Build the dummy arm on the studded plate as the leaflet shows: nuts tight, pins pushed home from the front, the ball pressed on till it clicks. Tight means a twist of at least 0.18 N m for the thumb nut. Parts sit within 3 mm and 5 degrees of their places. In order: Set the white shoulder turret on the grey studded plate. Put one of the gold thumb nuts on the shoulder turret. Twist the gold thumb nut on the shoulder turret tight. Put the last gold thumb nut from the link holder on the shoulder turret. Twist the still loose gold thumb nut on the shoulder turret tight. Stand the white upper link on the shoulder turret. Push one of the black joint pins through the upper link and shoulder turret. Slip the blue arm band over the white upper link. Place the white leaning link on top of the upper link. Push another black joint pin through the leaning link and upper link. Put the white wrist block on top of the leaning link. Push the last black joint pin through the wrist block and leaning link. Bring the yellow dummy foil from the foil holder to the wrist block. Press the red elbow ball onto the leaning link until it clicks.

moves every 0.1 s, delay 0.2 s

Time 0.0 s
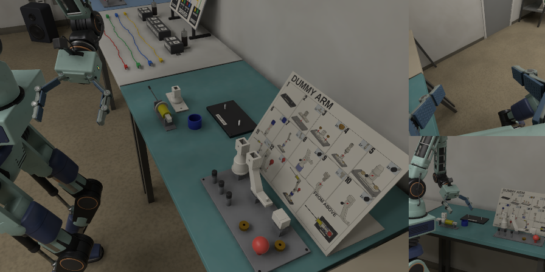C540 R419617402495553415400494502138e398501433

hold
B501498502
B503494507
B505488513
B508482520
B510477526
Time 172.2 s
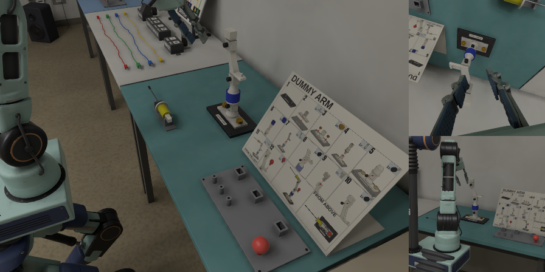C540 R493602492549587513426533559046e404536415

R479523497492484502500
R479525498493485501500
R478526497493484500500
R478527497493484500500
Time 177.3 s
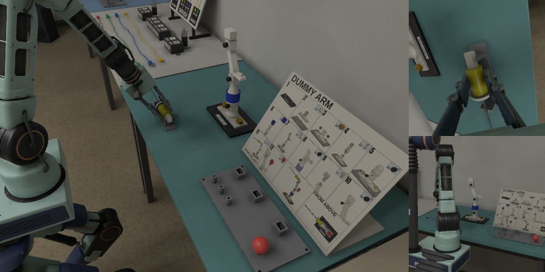C540 R463669489545587520420549465031e405540426

R503460502499500501500
R505454503
R508451505499500502500
R511450507
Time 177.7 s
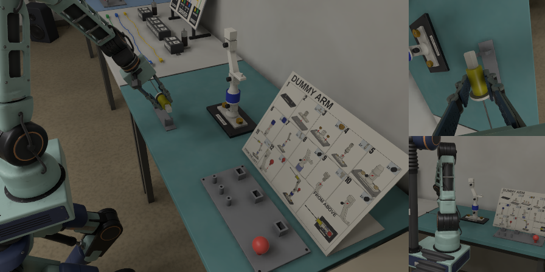C540 R464657490544587520420549465031e403537418

R513450509499500502500
R515451510
R517453511499500501500
R518455511
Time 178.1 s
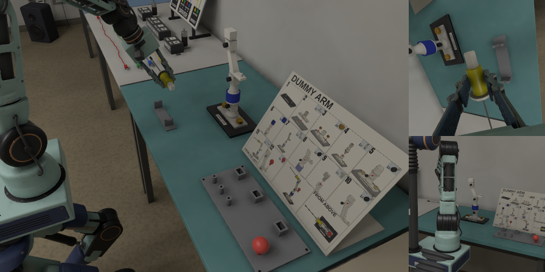C540 R468635492542589519419546464031e400535410

R520455513499500500500
R523455515499500500500
R525458516499500500500
R527459517499500500500
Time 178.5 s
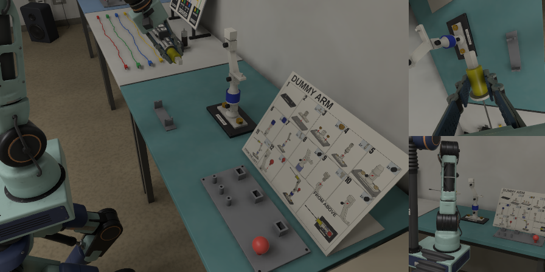C540 R476615498541590517418544463031e402535412

R529462519
R531466520
R534471522500500498500
R536478523500500497500
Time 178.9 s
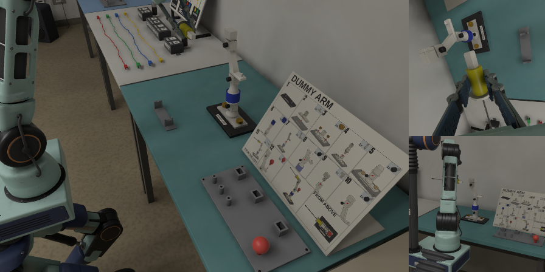C540 R487597505540590516418543462031e411540420

R536492524500500496500
R535507523500500495500
R529522519501500495500
R520532514501500496500
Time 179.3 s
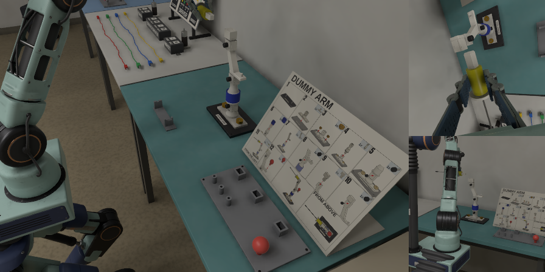C540 R501588514541590515419544462031e424551435

R511528507501500497500
R505520504
R502510501
hold
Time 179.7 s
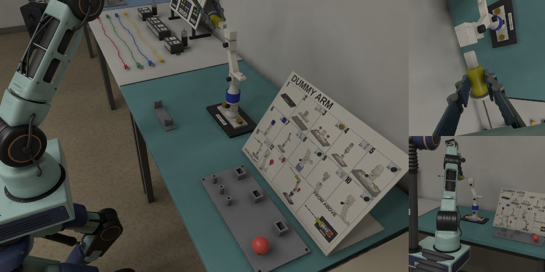C540 R511599521546587516421548462031e428556440

hold
hold
R503500495
R505499491
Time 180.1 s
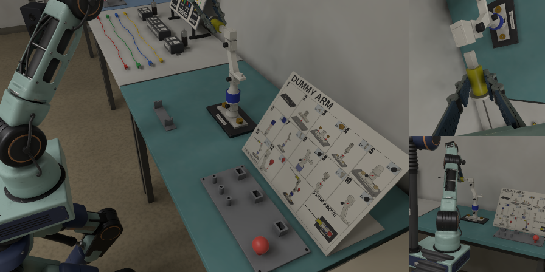C540 R511601521546587516421549462031e428556440

R505498491
R502499494
R502500495
R502500495
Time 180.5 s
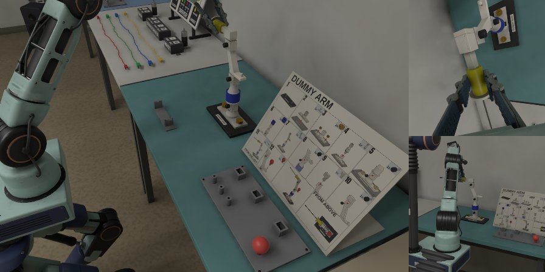C540 R513601518546587516421549462031e428554438

hold
hold
R500500500
hold
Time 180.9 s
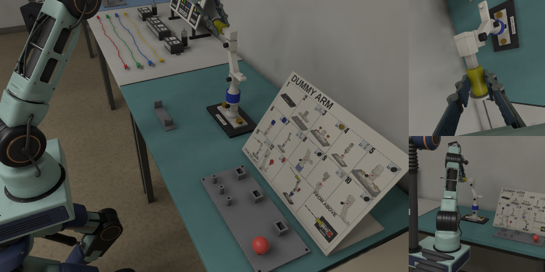C540 R514601516546587516421549462031e428554436

R501499499
R503499495500500501500
R504498490500500502500
R505498488500500502500
R505499488
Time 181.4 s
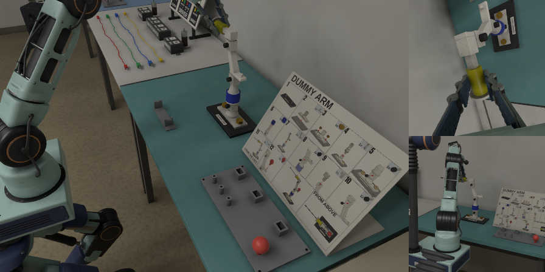C540 R514601516546587516421548462031e428554436

R504500490
R503500493
hold
R501500499
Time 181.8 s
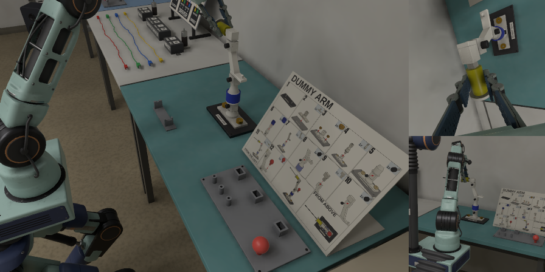C540 R516600511544588516420547462031e429552433

hold
hold
R501498498503500501500
R502496495506500502500
R503495493507499503500
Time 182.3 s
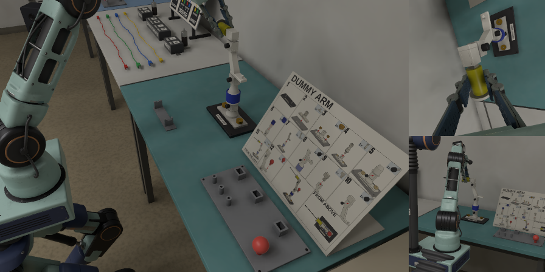C540 R517600510545588516420547462031e429552433

R503495494507499503500
R502496495506500503500
R502496494504500502500
R502498494502500501500
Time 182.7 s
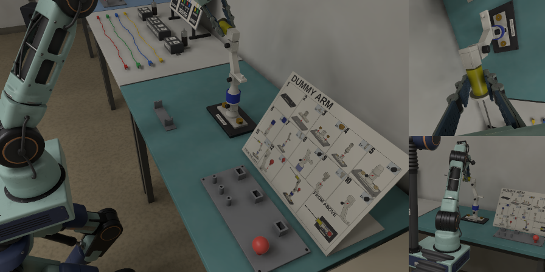C540 R518599508541588525419547466031e429549427

R502500495
hold
R501500499
hold
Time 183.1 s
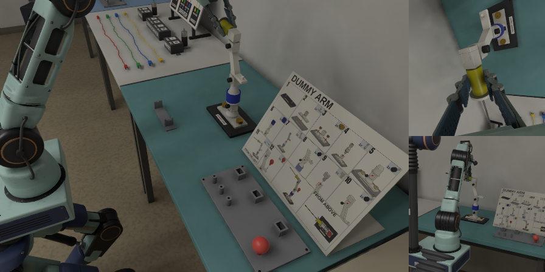C540 R519598505539588528418547468031e429548424

hold
R500500500498500499500
R500501501496500499500
R499502504495500498500
R498504506494500498500
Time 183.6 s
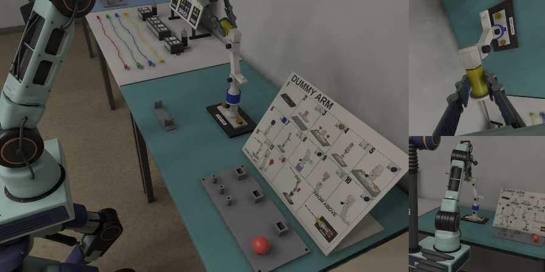C540 R519598505540588527418547468031e429548425

R496504508494500497500
R496504508494500497500
R496504508494500497500
R497504508494500497500
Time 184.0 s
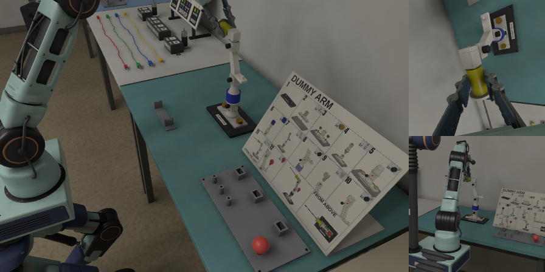C540 R518599508542588520419547464031e429551429

R497504508494500497500
R496504508495500498500
R497502505497500499500
hold
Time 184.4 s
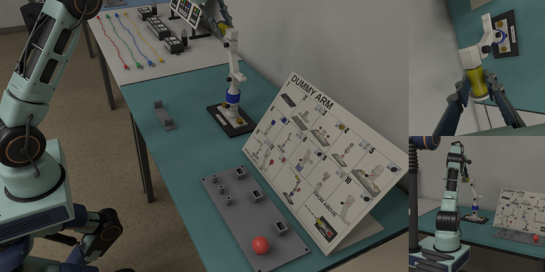C540 R517601511546588512422547459031e429554435

hold
R501500499500500500515
hold
hold
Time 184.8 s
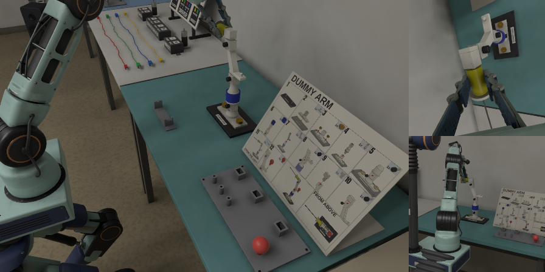C540 R516601512547588510422547458031e429555437

hold
hold
hold
R497495500
R493488499
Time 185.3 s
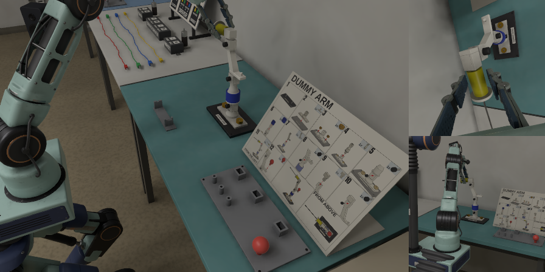C540 R516602512547588510422547458046e429555437

R488477497
R486469495500501500510
R491467489502504500500
R499472481503507500500
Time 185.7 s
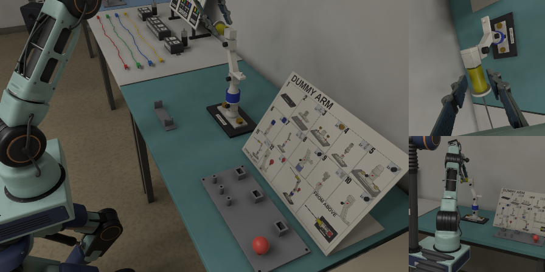C540 R513596512547588510422547458046e427553437

R509483469505511500500
R515492460507514500500
R515502454509515501500
R513508451509516500500
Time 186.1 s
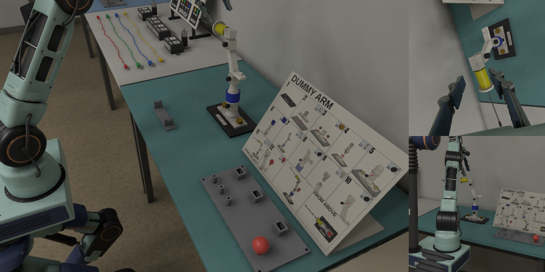C540 R512585503549587509419549469056e425549432

R512512449509517500500
R510515451509516500500
R509517450508516500500
R507518451508515500500
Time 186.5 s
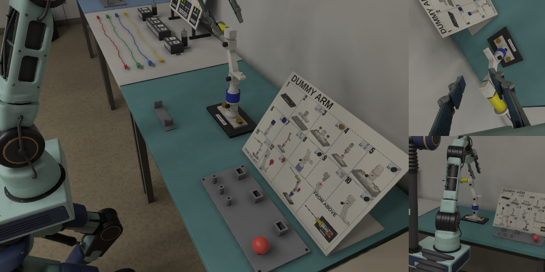C540 R519587483551586509414551496056e418541418

R508519450508515500500
R507520450509516500500
R506520451509516500500
R506520451509515500500
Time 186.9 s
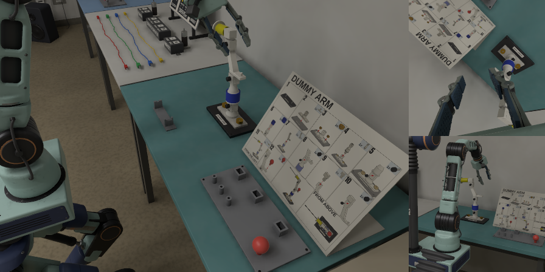C540 R522595461553584509416550523056e411537408

R506522451508514500500
R505523451508515500500
R504522453509514500500
R504523452509514500500
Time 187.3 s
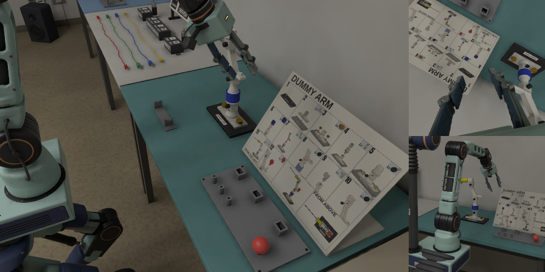C540 R525605439555583508425545548056e406535402

R504524450509515500500
R504525452509514500500
R504525453509514500500
R503526452509514500500
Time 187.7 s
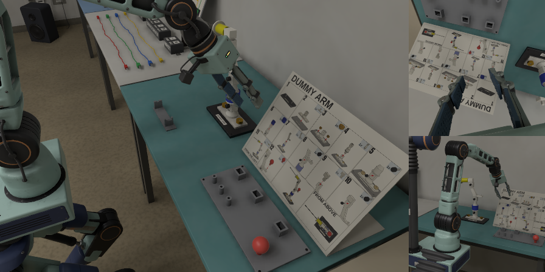C540 R527615418557582507438537569056e404534398

R502526453508513499500
R501527454508513499500
R501528454509513500500
R501528454509513500500
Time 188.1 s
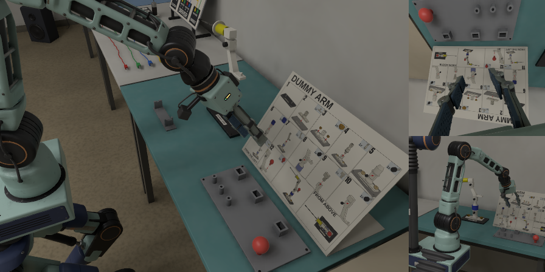C540 R529626398559581506454527584056e407535396

R500529454508512499500
R498530457508512499500
R497532456508512499500
R496533458508511499500
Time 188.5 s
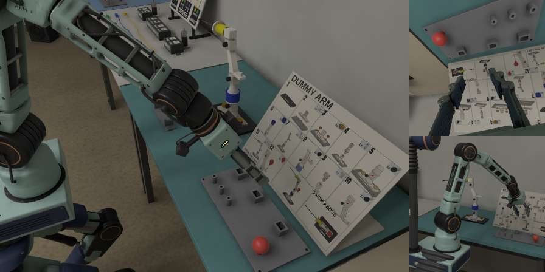C540 R529638378560580506471515594056e414536391

R494534462507510499500
R493534466506508499500e516511475
R494526476504506500500e512509481
R495517485502504500500e507506487
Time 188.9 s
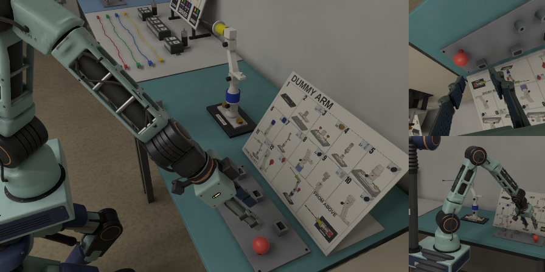C540 R527653360562578505487504599056e422540381

R497507493
hold
R500500500500500500500
hold
